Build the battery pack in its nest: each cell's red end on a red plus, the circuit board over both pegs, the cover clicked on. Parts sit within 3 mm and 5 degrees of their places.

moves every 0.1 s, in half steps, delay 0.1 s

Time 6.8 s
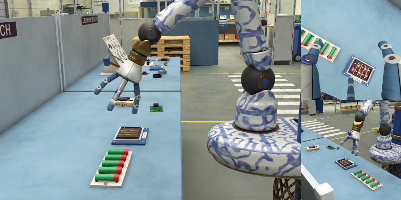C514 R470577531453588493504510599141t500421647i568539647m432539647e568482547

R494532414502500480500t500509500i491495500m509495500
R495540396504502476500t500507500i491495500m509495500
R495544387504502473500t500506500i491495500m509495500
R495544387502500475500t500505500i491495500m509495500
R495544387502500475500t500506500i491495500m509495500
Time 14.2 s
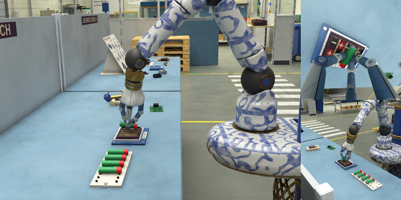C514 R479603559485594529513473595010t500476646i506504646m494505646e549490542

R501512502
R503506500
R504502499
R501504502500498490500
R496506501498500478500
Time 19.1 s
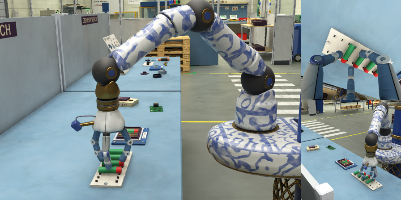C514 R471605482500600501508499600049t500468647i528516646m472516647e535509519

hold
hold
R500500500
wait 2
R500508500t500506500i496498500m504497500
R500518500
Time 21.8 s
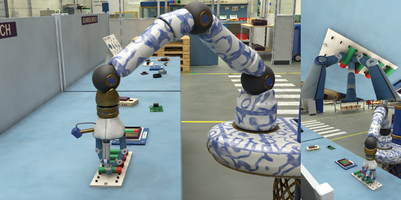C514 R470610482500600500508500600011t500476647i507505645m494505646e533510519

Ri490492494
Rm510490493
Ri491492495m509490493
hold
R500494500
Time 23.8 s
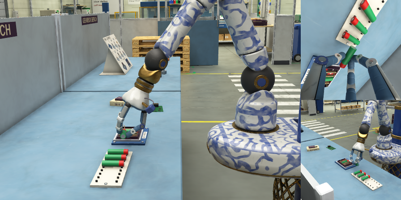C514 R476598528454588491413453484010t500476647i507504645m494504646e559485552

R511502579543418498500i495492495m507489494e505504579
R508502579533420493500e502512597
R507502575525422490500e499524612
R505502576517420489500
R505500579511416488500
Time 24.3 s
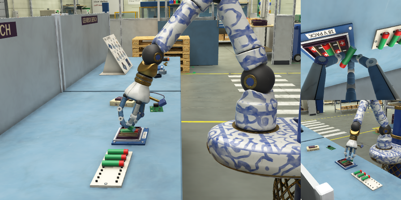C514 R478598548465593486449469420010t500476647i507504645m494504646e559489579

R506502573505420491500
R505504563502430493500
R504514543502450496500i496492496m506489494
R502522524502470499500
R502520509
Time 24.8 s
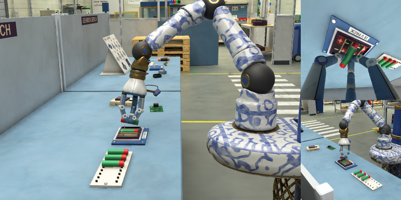C514 R479601561481595474496473404010t500476647i507504645m494504646e559504603

R500508503500496500500
hold
hold
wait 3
R500506500498502501500
R500512500500504503500
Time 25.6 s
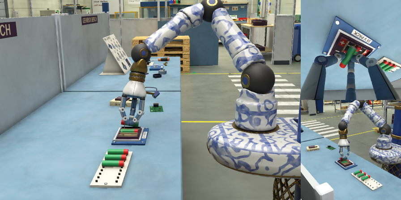C514 R479602562481595474497473404010t500476647i507504645m494504646e558505603

R500512500
R500510500500502500500
R503508500
hold
R500502500498500488500
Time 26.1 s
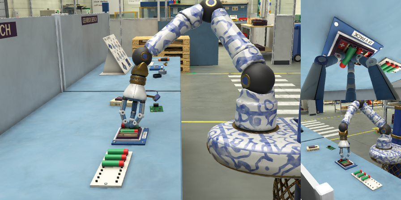C514 R479605562480594474495472404010t500476647i507504645m494504646e558505603

R497504500498500478500
R497504500499500483500
R500502500
hold
hold
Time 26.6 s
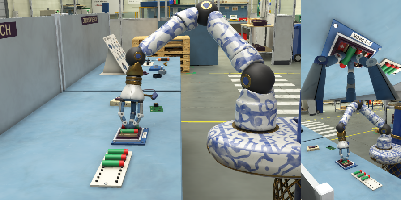C514 R479605562490596473493472404010t500476647i507504645m494504646e553508604

R500502500t500512495i497495497m505493496
Rt500504499i499498500m501497499
Rt500499500i501500500m499500500
Rt500498500i501500500m499500500
Rt500498500i502501500m498501500
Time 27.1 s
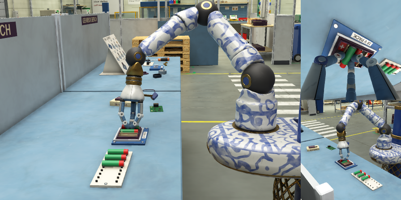C514 R479605562490596473493472404013t500474647i508505646m494505646e553508604

R498500501502500499500t500498500i502501500m497501500
R499488508513500494500t500495499i507504500m492504500
R497476515527500488500t500492499i515508500m483509500
R497478518535498486500t500496500i513508501
R498490520538498487500t500500501m490505501
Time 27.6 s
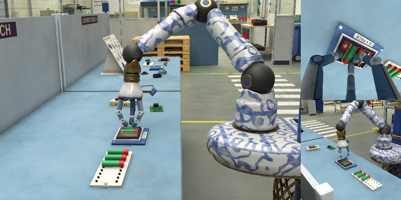C514 R479602565496599488492488401036t500467646i519511646m480512646e550504596

R500502516526500491500t500503500
R499512506t500504500
R501522502t500505499
R500526500i501500500
R500520500t500502500
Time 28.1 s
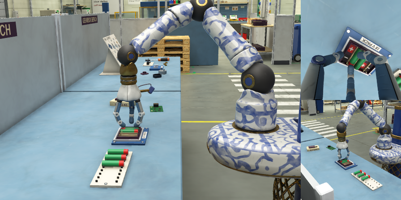C514 R479605567499600500492500400037t500472646i523513646m477512646e546503591

Ri501501501
Ri501502502m500503502
Rm498503502
Ri503503503m497504503
Ri504504504m496504503
Rm495504504
Ri505504504m494504504
Ri506505504m494504504
R500514500t500499500i509506504m492505504
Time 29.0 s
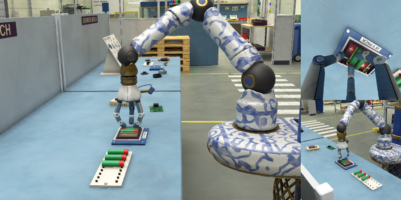C514 R479605567499600499492499400034t500473647i520512645m480512645e546503592

R501500492501500504500t500495500i513508504m487508504e507496499
R499480477501500514500i514509504m486508504e522478489
R496470441501500538500i514508503m487507502
R491470401500500562500i503501500m499500499
R491480375494500562500i496497498m504497498
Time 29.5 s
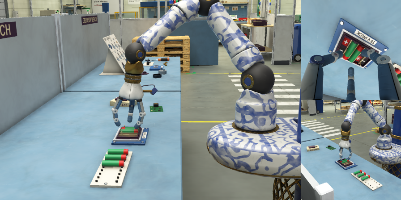C514 R477600556474597500492497400058t500468647i534520649m466520649e554494583

R489488364491498546500i494496498m506496498
R483496366492498512500
R479502364495498475500
R476508377502500449500
R478512388508498437500
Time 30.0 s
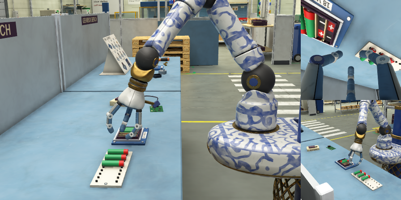C514 R473600522474596496492494401049t500468647i528516647m472516647e542496568

R488518419506498448500
R497524456505500468500
R500516484503500487500
R499506496500500497500
hold
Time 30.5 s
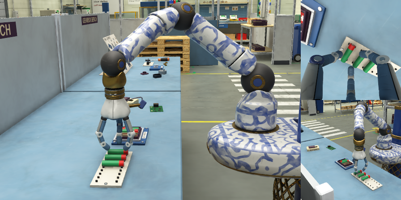C514 R473604510500600500492500400048t500468647i528516647m472516647e526509562

hold
hold
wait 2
R501510502t500505500i495497500m504497500
R501522502e492512506
R501528502t500505500i495497500m505497500
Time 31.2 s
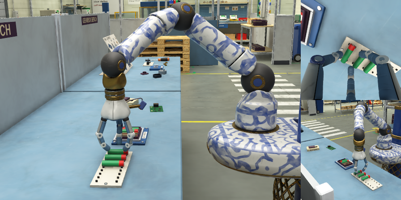C514 R473606510500600500492500400042t500472647i525515647m475514647e526510563

R500524500t500505500i495497500m505497500
R500514500t500505500i495497500m505497500
R500506500t500505500i495497500m505497500
Rt500501500i495497500m505497500
Rt500499500i495497500m505497500
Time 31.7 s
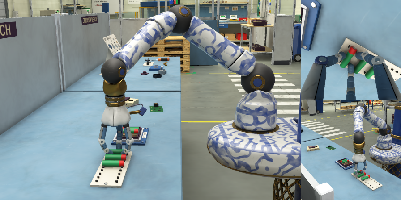C514 R473609511500600500492500400027t500477647i518511647m482510647e524512563

Ri494497500m505497500
Ri494497500m505497500
Ri494497499m505497499
Ri494496499m505497499
Ri495496500m505497500
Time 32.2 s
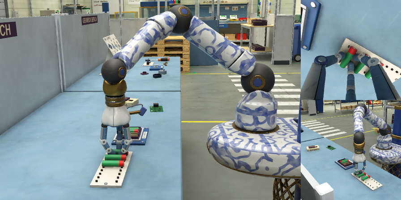C514 R473609510500600500492500400017t500475647i510506647m489507647e524512563

Ri495497500
Ri500499499m505497500
Rm505497499
Rt500504499i495496498m504498498
Rt500509497i490493495m508495494
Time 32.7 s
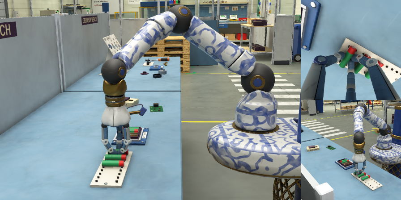C514 R473609510500600500492500400013t500474647i508505647m493505647e524512563

Rt500513495i485491492m512492491
Rt500513495i485491491m513492491
Rt500513495
Ri486491491
hold
hold
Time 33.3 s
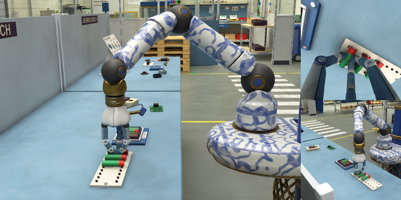C514 R473609510500600500492500400009t500476647i505504647m494504646e524512563

R501478502
R503456510498500507500
R508446545496500529500
R513454582492500553500
R521466607493498560500
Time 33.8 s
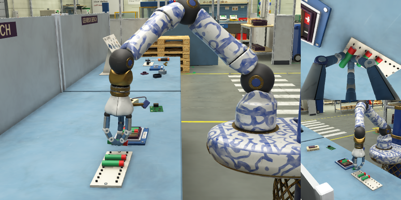C514 R473600519480598497492495400009t500476647i505504647m494504646e539499568

R523478613495498553500
R523490613498498533500
R520498616
R515504619493498488500
R513506616480494470500
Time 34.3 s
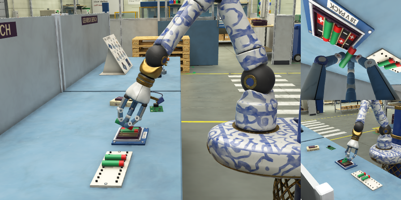C514 R478598549458591493496490401009t500476647i505504647m494504646e561488577

R510506606474492465500
R508508589473492468500
R506516552482494478500
R502522524490496488500
R501516507
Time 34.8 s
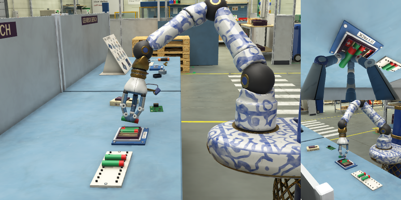C514 R480601567481595474497473404009t500476647i505504647m494504646e561505605

hold
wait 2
R500500500
hold
hold
R500506500501498502500
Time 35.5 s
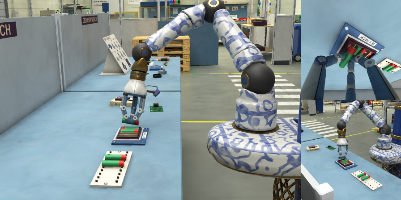C514 R480602567482595474497473404009t500476647i505504647m494504646e561506606

R500512500501496502500
R500512500501496502500
R502510499
R503506497
R504504499499500498500
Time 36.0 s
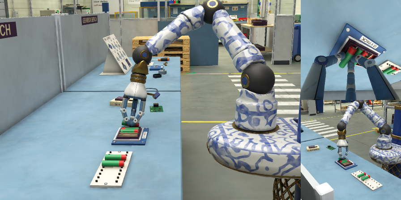C514 R480604567481595474500474403009t500476647i505504647m494504646e560506606

R500504500498500488500
R496504501496500480500
R494504499497500484500
hold
hold
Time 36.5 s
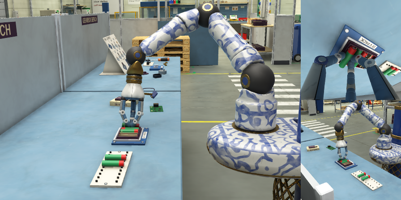C514 R480605567491596473497472404009t500476647i505504647m494504646e555510607

hold
R500502500t500510496i489493493m510494494
Rt500503499i496498498m503498498
Rt500499500i501500500m499500500
Rt500499500i502501500m499501500
Rt500499499m499501499
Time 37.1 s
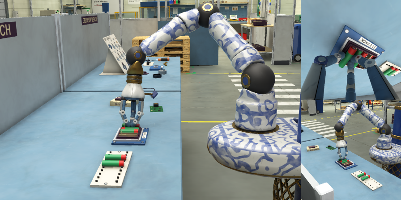C514 R480605567491596473497472404012t500474647i505504646m492504647e555510607

R500500500503500497500t500498499i503501500m499501499
R499486508513502494500t500495500i508504501m494504500
R497474515528504490500t500492500i519510500m486509500
R497478521537506488500t500495500i517509500m486508501
R495492519538506487500t500499500i511506500
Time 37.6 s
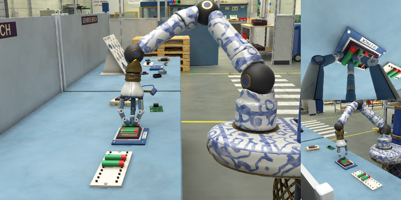C514 R480602570495599485494485401032t500467647i517510646m484510646e552504598

R497504515526504491500t500503500
R499512506t500504500
R501520502t500505500
R500526500
R500522500i500499501
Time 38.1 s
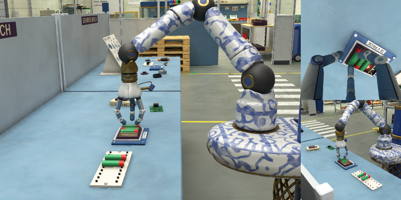C514 R479605572500600500491500400039t500471647i524514646m477513646e548504594

Rm499501501
hold
Rm499502502
hold
Ri500500502
Rm499503502
hold
R500514500t500497500i503502502m496505502
R498496488501498504500t500496500i505503502m494506502
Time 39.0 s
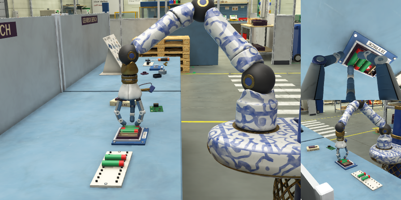C514 R480605572500600500491500400039t500472647i523514646m476513646e548504594

R497478471500498516500t500496500i506503503m493507503
R494470427501500538500i506503502m495504501e544446459
R494474389499500558500i501500499m500499499
R490484365497500559500
R489488361493498548500
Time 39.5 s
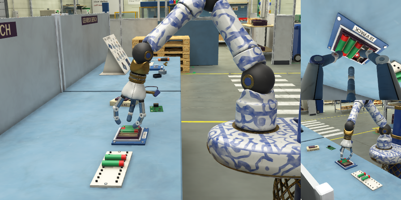C514 R477600552466594499492496400049t500468647i528516647m471517647e557491579

R487492361488496526500
R483498363490496503500m501499500
R478506366497500477500
R476508367503500456500
R480510374507500445500e367596477
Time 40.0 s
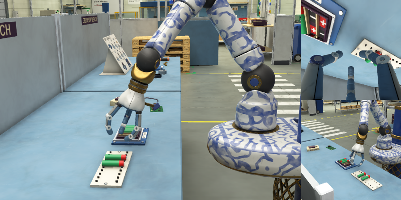C514 R473600517470595495492492401048t500468647i528516647m472516647e542495566

R484514389508500447500e378602453
R493522425507500461500
R497524461503498479500
R498514488501500492500
hold
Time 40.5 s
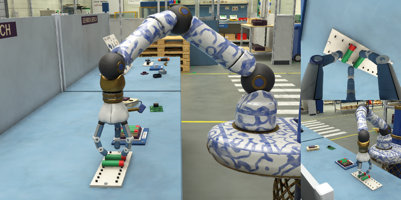C514 R472604499500600500492500400048t500468647i528516647m473516647e523513556

hold
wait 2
R500500500
hold
hold
R500508500t500506500i495498500m505497500
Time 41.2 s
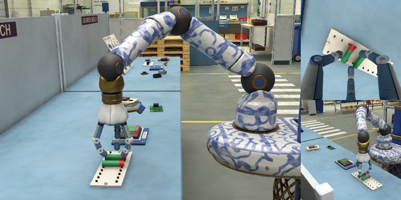C514 R472604499500600500492500400048t500468647i528516647m473516647e523513556

R500518500
R500524500t500506500i495497500m505497500
R500522500t500506500i495497500m505497500
R500514500t500506500i495497500m505497500
Rt500506500i495497500m505497500
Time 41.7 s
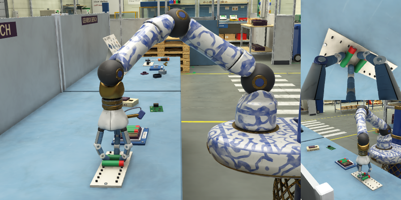C514 R472609499500600500491500400031t500476647i521512647m480512647e521515556

Rt500500499i495497500m505497500
Rt500499499i495497500m505497500
Ri495497500m505497500
Ri495497500m505497500
Ri495497500m505497500
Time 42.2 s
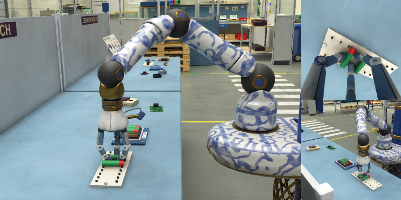C514 R472609499500600500492500400021t500476647i514508647m487508647e521515556

Ri495497500m505497500
Ri495497499m506496499
Ri494497499m506496499
Ri500499499m506496499
Rt500506498i496497497m505496496
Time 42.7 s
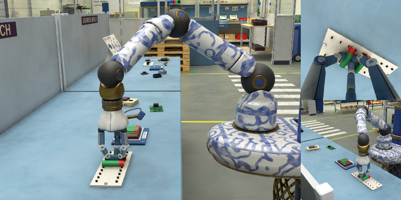C514 R472609499500600500492500400013t500474647i508505647m493505648e521515556

Rt500510496i492494494m509494493
Rt500513495i487492492m511492491
Ri489493493
Ri490493494
Rt500512495i489493493m509491493
hold
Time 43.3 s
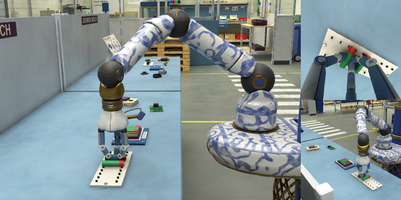C514 R472609499500600500492500400010t500476646i507504645m495504646e521515556

Rt500511496m512492492
hold
hold
R500474503500502503500
R501450507498512507500
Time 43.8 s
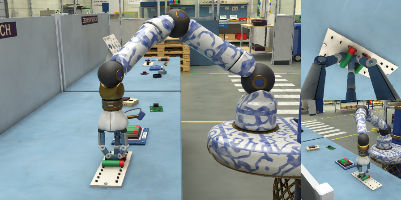C514 R472609499500600500491500400010t500476647i506504645m495504646e522514556

R506452523491538518500
R509470539484564528500
R511482551477578535500
R512486552472582536500
R512490552467582529500
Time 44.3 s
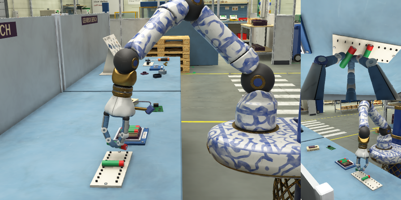C514 R473600508477597492449481416010t500476647i506504645m495504646e541495559

R511490551463582525500
R509492552461582516500i489493493
R510492554461584506500
R509494555462584498500
R507496556465584492500
